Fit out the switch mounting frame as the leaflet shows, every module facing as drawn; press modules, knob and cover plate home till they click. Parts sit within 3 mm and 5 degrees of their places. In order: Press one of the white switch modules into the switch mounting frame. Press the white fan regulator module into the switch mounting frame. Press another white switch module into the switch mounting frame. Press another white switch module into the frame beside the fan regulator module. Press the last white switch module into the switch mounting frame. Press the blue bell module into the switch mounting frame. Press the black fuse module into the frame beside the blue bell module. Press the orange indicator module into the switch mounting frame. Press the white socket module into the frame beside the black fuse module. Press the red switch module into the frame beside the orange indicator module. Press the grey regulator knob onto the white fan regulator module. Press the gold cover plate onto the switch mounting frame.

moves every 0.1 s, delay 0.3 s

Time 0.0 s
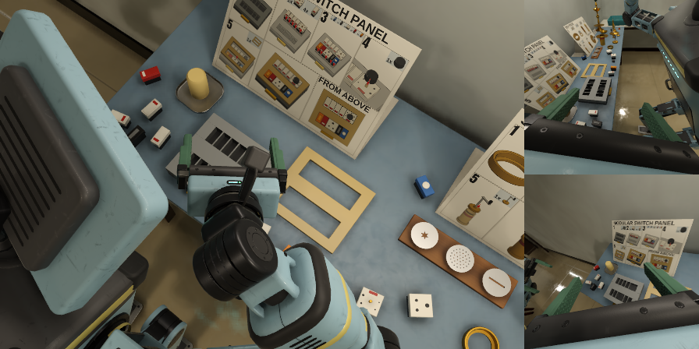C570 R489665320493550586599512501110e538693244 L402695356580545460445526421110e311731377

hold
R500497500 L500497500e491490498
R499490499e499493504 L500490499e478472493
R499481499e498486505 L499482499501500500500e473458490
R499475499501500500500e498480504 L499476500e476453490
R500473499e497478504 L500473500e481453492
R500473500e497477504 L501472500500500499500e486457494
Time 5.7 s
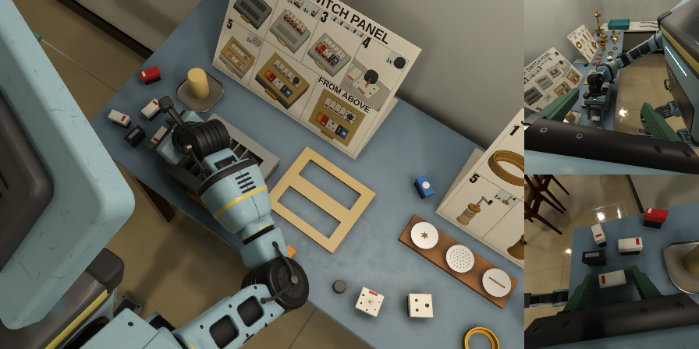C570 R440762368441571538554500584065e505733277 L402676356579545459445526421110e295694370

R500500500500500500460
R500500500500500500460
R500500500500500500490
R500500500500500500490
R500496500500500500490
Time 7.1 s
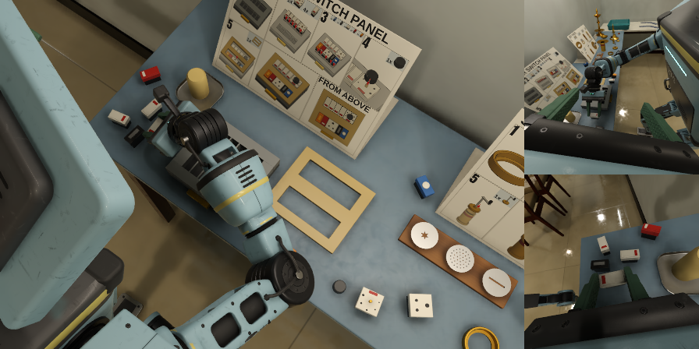C570 R440751367441571538554500584044e507728279 L402676356579545459445526421110e295694370

R512483500500501500500
R525478499500502500500
R540482499500503500500
R550488499500503500500
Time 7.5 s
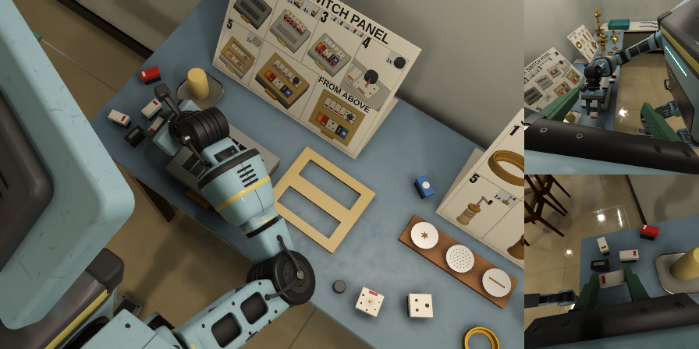C570 R441749368441571539555500584044e507728279 L402676356579545459445526421110e295694370

R553493499500503500500
R545499499500503500500
R530508499500502500500
R515512499
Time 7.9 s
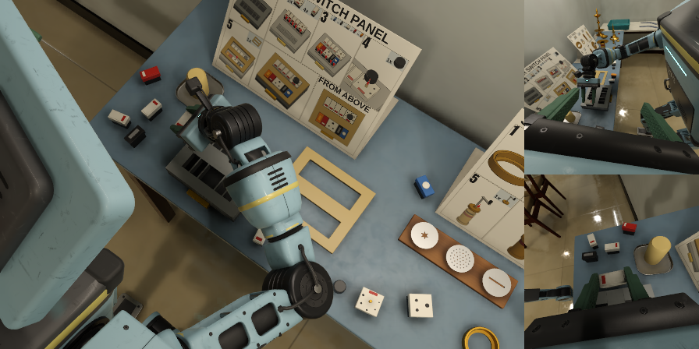C570 R459742367443571541558500581044e514723275 L402676355579545459445526421110e295694370

R505509500500501500500
R501504500
hold
hold
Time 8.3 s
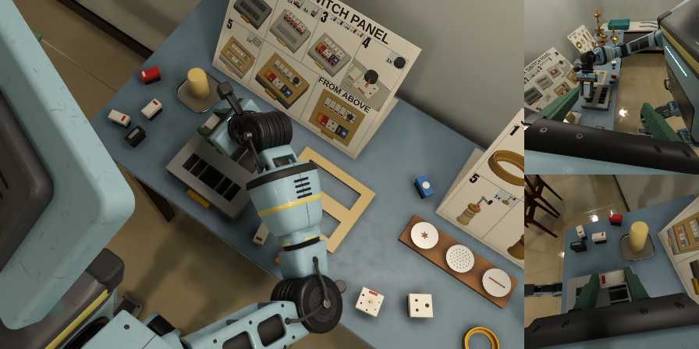C570 R471745366444571543560500580044e518722269 L402676356579545460445526421110e295694370

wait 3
R499505501
R499510501500499499500
R499512500
R500509500
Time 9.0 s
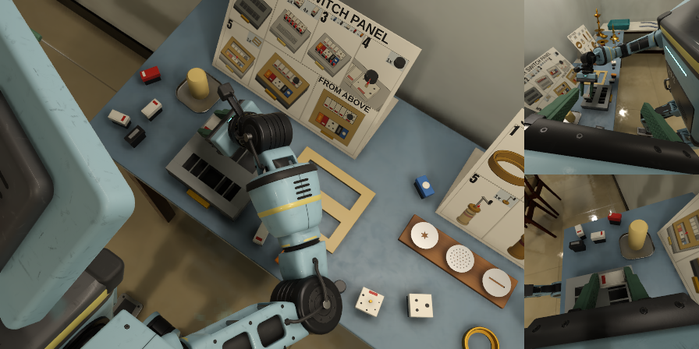C570 R471745366444571543561500579044e518723269 L402676356579545459445526421110e295694370

R500508500
R500507500
R500506500
R500505500
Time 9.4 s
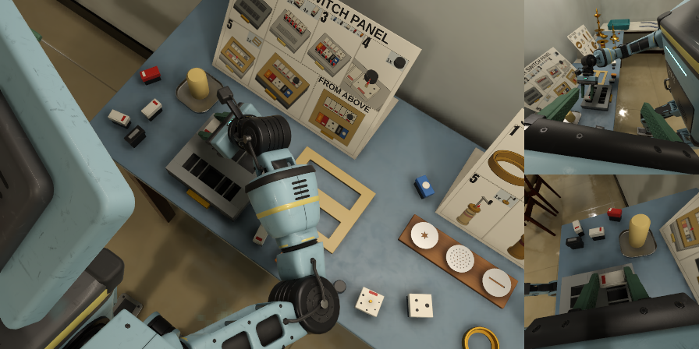C570 R471750366444571542560499580044e517724269 L402676356579545459445526421110e295694370

R500505500
R500506500
hold
R500502500
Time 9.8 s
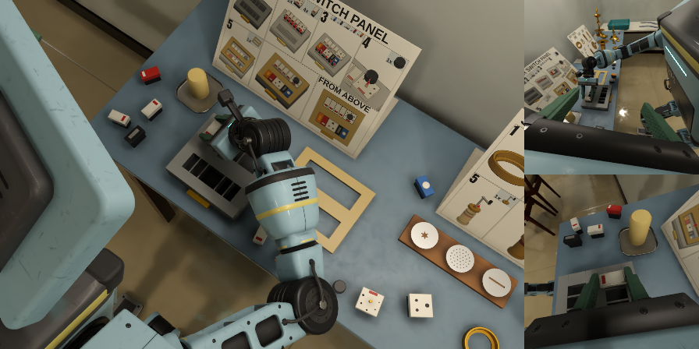C570 R471752366444571542560499580044e516725268 L402676355579545459445526421110e295694370

hold
hold
R499505500
R499508500
R499511500
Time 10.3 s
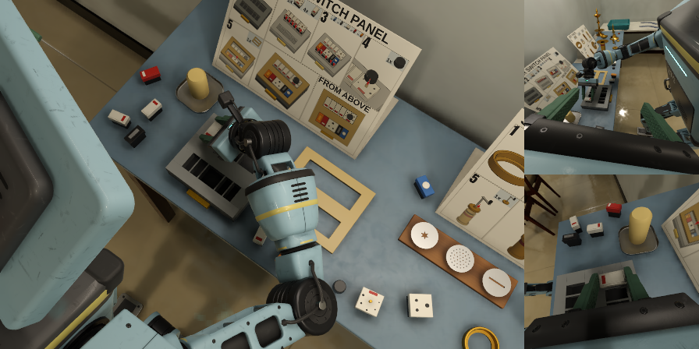C570 R471753366444571543560499580044e516726268 L402676355579545460445526421110e295694370

R500511500
R499512500
R499514500
R499512500
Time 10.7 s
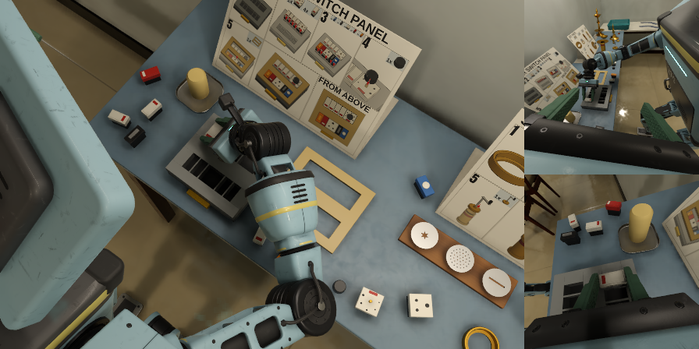C570 R471755366444571543560499580044e516726268 L402676355579545460445526421110e295694370

R499512500
R499513500
hold
hold
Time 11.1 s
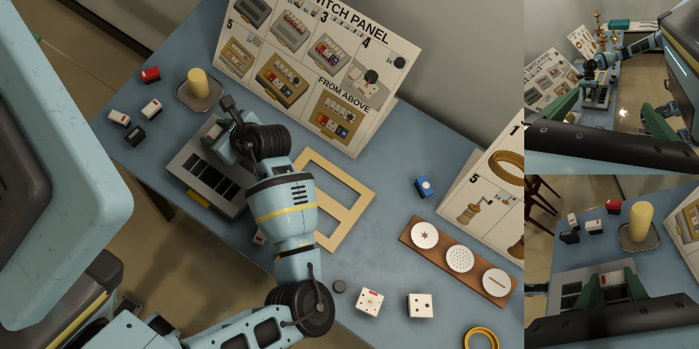C570 R471757366444570543560499580044e515727268 L402676355579545460445526421110e295694370

R499506500
R499500500
R499499500
hold
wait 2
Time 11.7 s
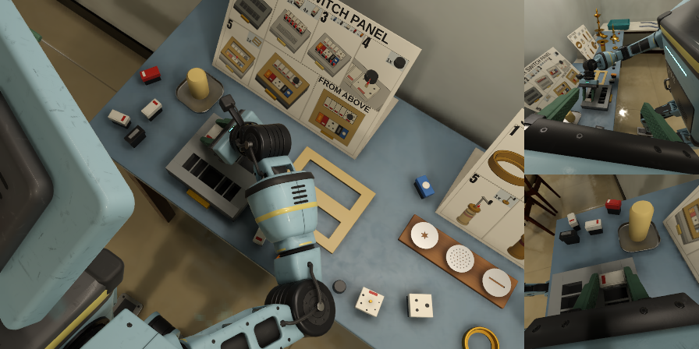C570 R471757366444571543560500580044e515727268 L402676356579545459445526421110e295695370

R499499500500500500514
R499499500500500500513
hold
hold
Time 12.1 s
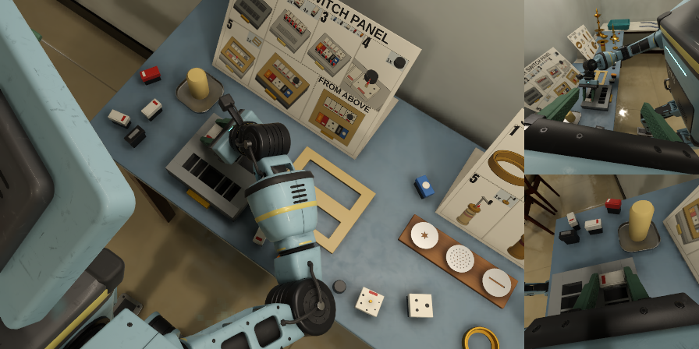C570 R471757366444571542560500580044e515727268 L402676356579545460445526421110e295694370

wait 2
R502492500
R503481500500501500500
R509471500499508498500
R515465498498515497500
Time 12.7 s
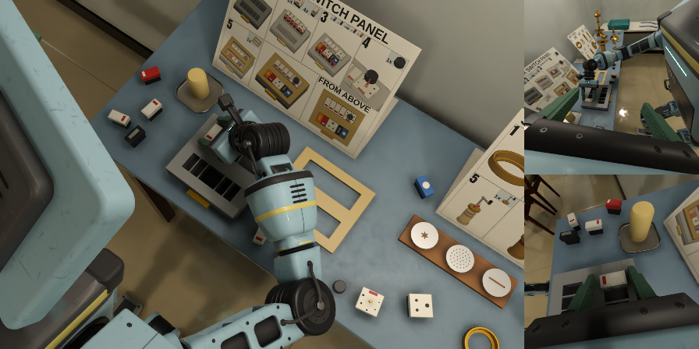C570 R471756366444571542560500580057e515727268 L402676356579545459445526421110e295694370

R519461494498518498500 L500500500
R520460490498518499508
R521462487498518499500
R521463485498518499500
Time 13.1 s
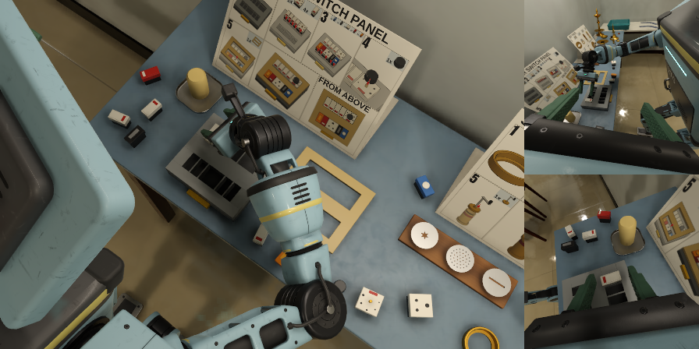C570 R475742366453574549572499570057e519722267 L402676356579545459445526421110e295694370

R521466484498518499500
R522468483498519499500
R522471482498519499500
R522473481498518500500
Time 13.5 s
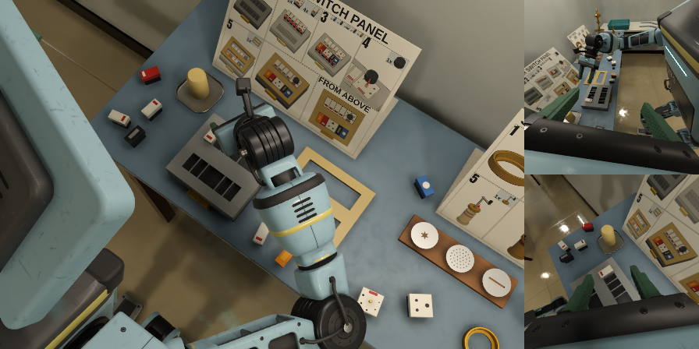C570 R485726359470576558588499547065e526714261 L402676356579545459445526421110e295694370

R522476480498518500500
R522478479499518500500
R522482479499518500500e508484485
R522484478498519500500
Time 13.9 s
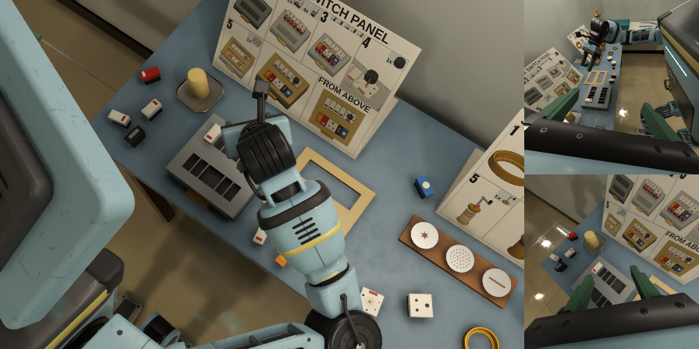C570 R494713351488577562598499520065e530706256 L402676356579545459445526421110e295694370

R522486478498519500500
R522488478499518500500
R522492477499518500500
R522494477498519500500
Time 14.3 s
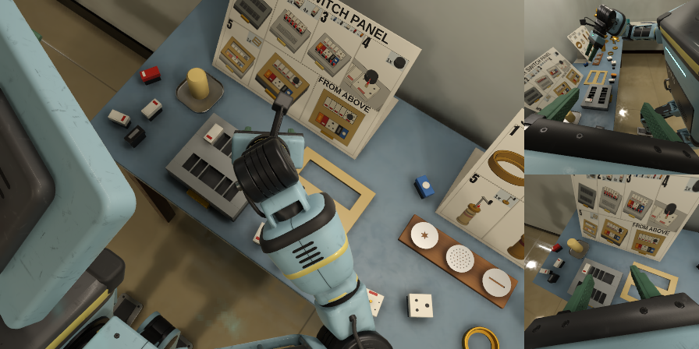C570 R505704340508579561599500488065e534699248 L402676356579545460445526421110e295695370

R522496477498519500500
R522498476499518500500
R522501475499518500500
R522503475499518500500
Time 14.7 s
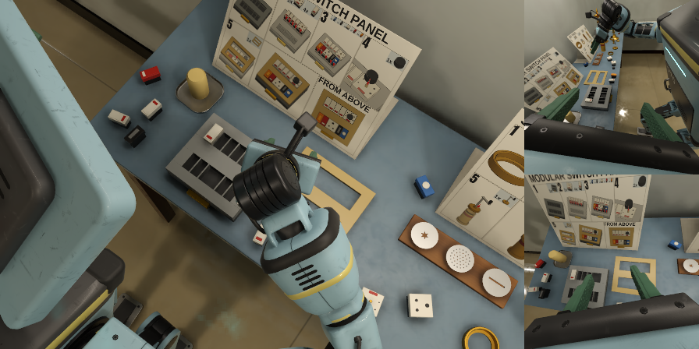C570 R514701331522579556593500463065e535696243 L402676356579545459445526421110e295695370

R521505476500519500500
R521507476500519500500
R521510475499518500500
R521512474499519500500
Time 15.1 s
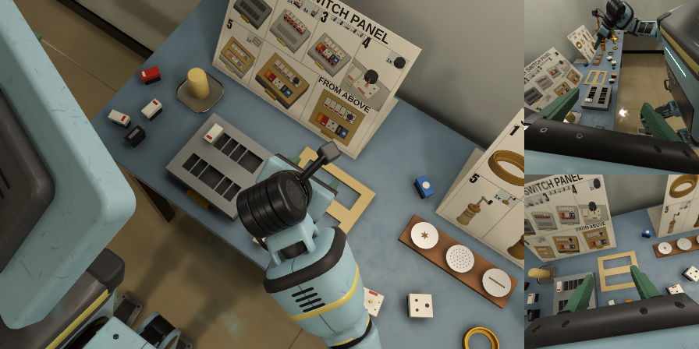C570 R523702320537580547579500439065e536694235 L402676356579545459445526421110e295695370

R521514474500519499500
R520516475500518499500
R519518475500518499500
R519521474500519499500
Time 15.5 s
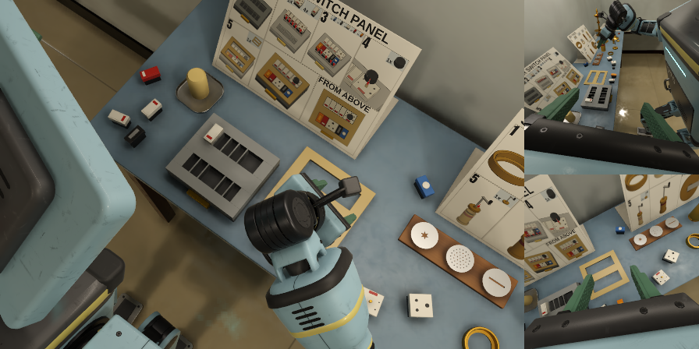C570 R532706308549580535558500419065e535694226 L402676356579545459445526421110e295695370

R519523474500519499500
R518524475500519499500e496497483
R517526476500518499500
R517528476500518498500
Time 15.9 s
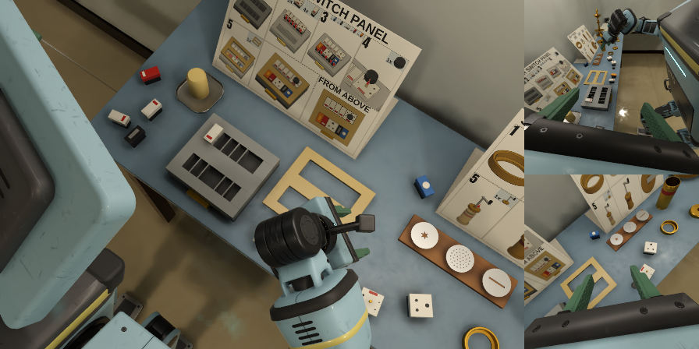C570 R541715297558579520533499406065e533694217 L402676356579545459445526421110e295695370

R516530476500519498500
R514530477500519498500
R513530479500518498500
R512530480500518498500
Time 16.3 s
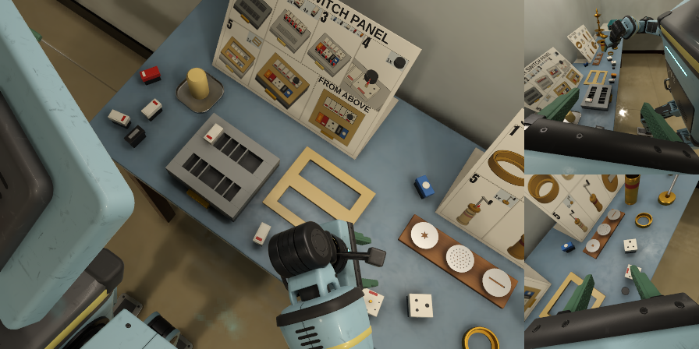C570 R548727286563578503505499400065e531693211 L402676356579545459445526421110e295694370

R510530483499519499500
R508528486499518499500
R505520491500515499500
R503511495500511499500
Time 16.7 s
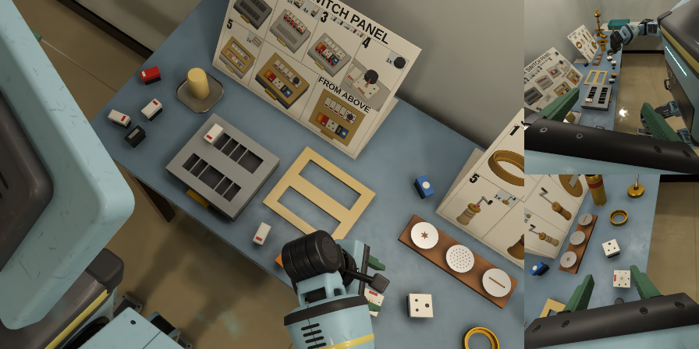C570 R554740277563576485477500403065e530696209 L402676356579545460445526421110e295694370

R501506498
R500504499
R500502500500500501500
hold
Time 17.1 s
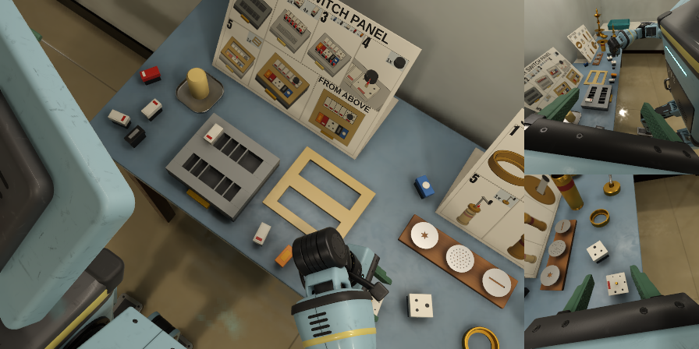C570 R556748274560575472458500409065e530702212 L402676356579545460445526421110e295694370

R500500501500500500500
hold
hold
hold
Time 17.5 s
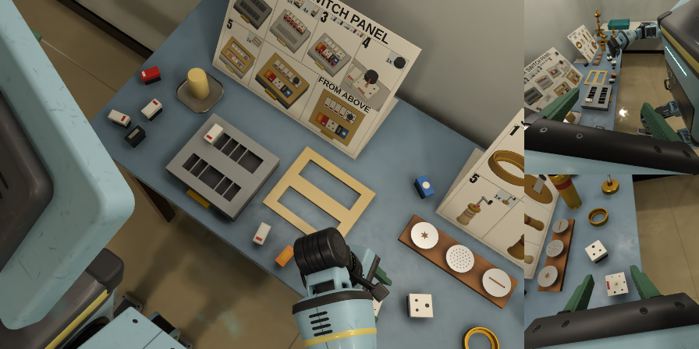C570 R556749273559575472457500410065e530702212 L402676356579545460445526421110e295694370

R497513500
R496526500501500500500
R497528500
R499522500
R499516500e500503503
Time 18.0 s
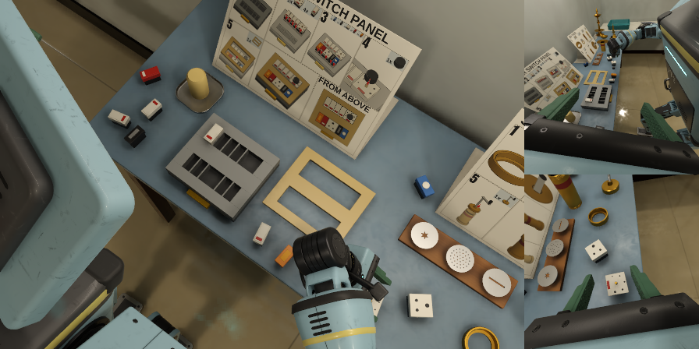C570 R556751274559575472457500410065e530703213 L402676356579545459445526421110e295694370

R500510500
R501504500
R500502500
hold
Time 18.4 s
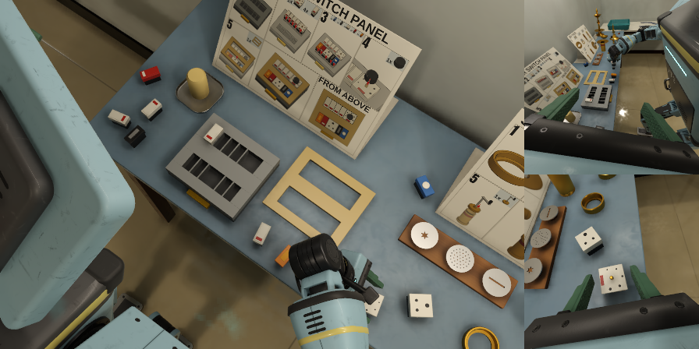C570 R555761274559576472457500410065e529706213 L402676356579545460445526421110e295694370

R500500500500500500460
R500500500500500500460
R500500500500500500460
R500500500500500500460
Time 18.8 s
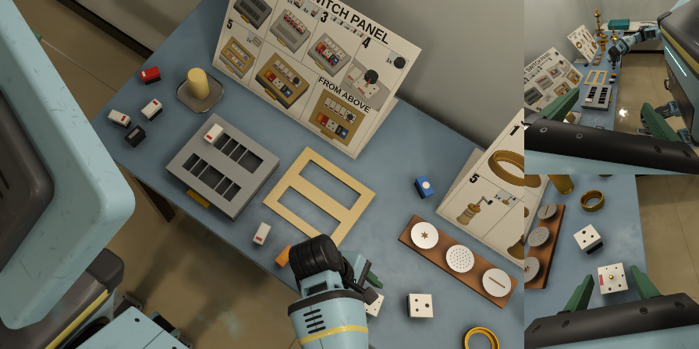C570 R555762274559576472457500410065e529706214 L402676356579545460445526421110e295695370

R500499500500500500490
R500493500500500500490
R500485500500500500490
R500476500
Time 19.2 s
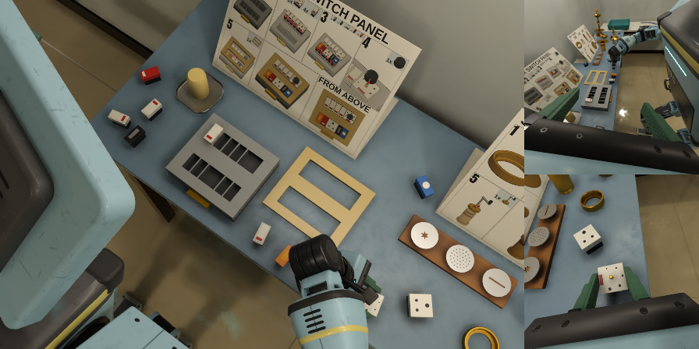C570 R555762274559576472457500410044e529706214 L402676356579545459445526421110e295695370

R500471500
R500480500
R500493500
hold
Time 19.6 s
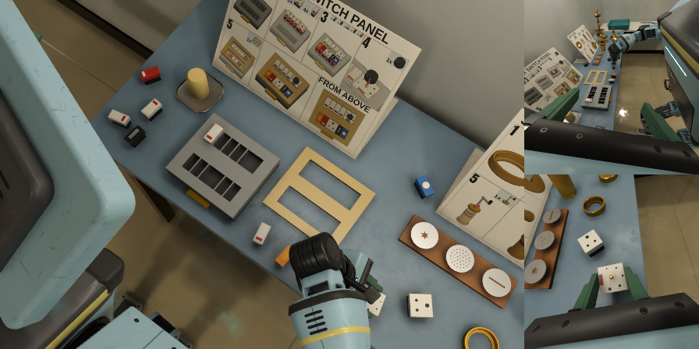C570 R555756274559576472457500410044e530704213 L402676356579545459445526421110e295695370

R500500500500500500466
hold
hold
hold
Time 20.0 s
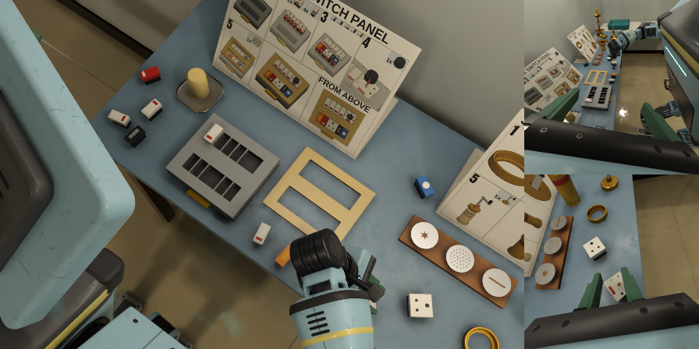C570 R555751274559576472457500410034e530703213 L402676356579545459445526421110e295695370

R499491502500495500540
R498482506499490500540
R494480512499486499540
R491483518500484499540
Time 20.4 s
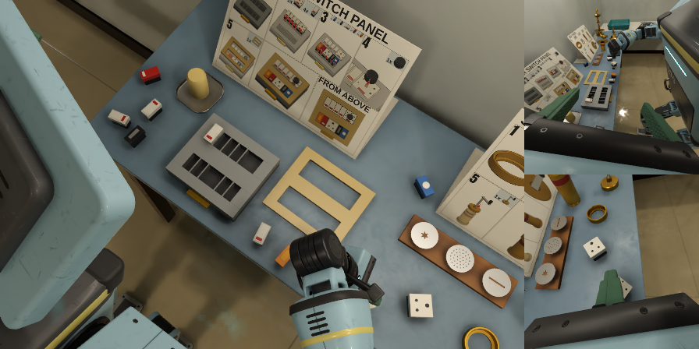C570 R555751274559576472457500410000e530703212 L402676356579545459445526421110e295695370

R489486522500483500532
R488489525500483500500
R486491528501483499500
R485492529500482499500
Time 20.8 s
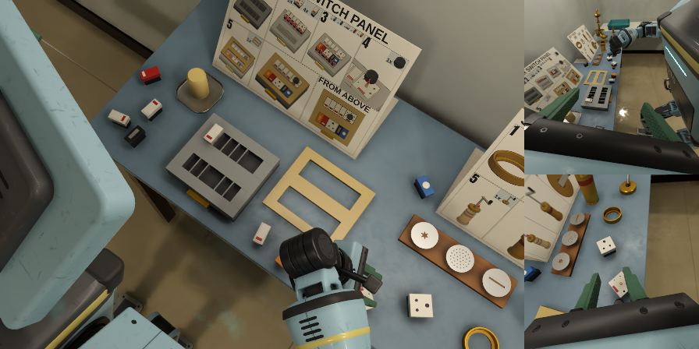C570 R552743279564575484476500403048e530700212 L402676356579545459445526421110e295695370

R484492529500482500500
R484492530500483500500
R484494530500483499500
R484495529501482499500e502501512
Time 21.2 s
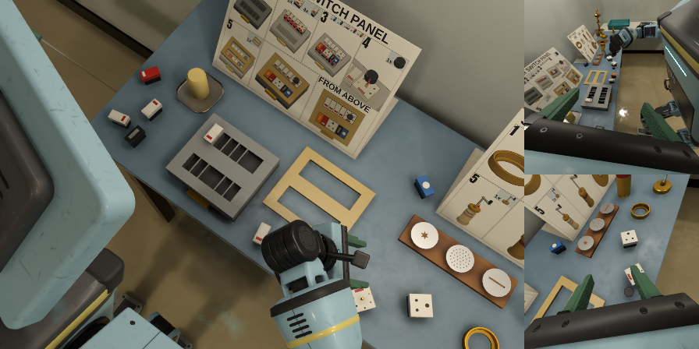C570 R547739290567574501503500400065e531702216 L402676356579545459445526421110e295695370

R485496527501482500500e502499508
R486497525501483500500e501501507
R487502522500483500500e500501503
R489507518500483499500
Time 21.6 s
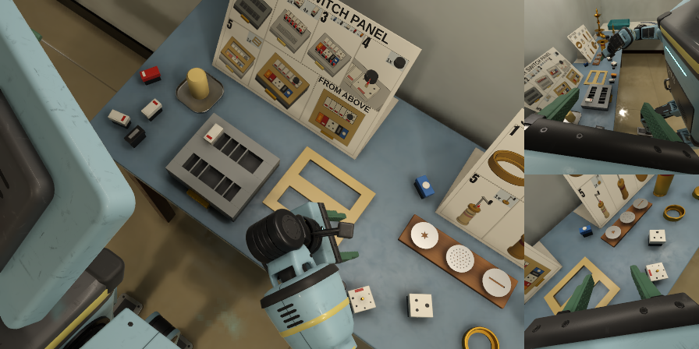C570 R540736304565574519529500404065e532704222 L402676356579545460445526421110e295695370

R493511512501486500500
R496513506501489500500
R499510502
R500505500500498500500
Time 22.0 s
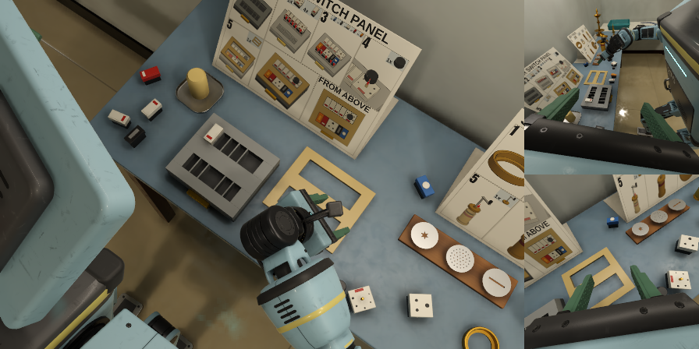C570 R534737314558573536553499415065e532704223 L402676356579545459445526421110e295694370

R500502500
hold
hold
hold
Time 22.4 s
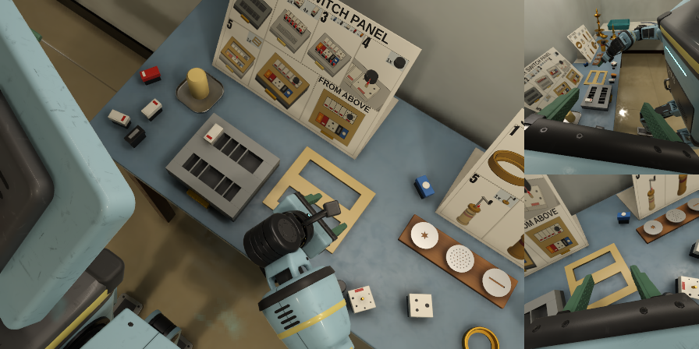C570 R533741315554573542561500421065e532704221 L402676356579545459445526421110e295695370

hold
B500498500
B498494500
B497487499
B495480499
B494474499
